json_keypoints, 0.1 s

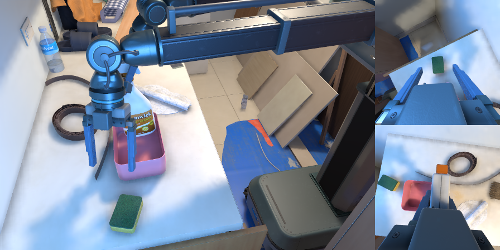R 875 19 1135, 43 1 -90, 3 -100 0, 32. L 912 296 1124, 12 31 -94, 94 -35 0, 79. Camera 826 724 1610, -14 -72 -68, -98 20 0
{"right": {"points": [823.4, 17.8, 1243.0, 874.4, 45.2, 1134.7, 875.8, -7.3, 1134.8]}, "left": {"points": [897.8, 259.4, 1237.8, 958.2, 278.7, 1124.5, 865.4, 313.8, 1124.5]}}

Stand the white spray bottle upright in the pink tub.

{"right": {"points": [823.2, 17.4, 1215.7, 874.8, 28.6, 1107.5, 875.3, 8.6, 1107.5]}, "left": {"points": [896.2, 258.2, 1210.3, 957.2, 279.2, 1097.6, 864.4, 314.2, 1097.6]}}
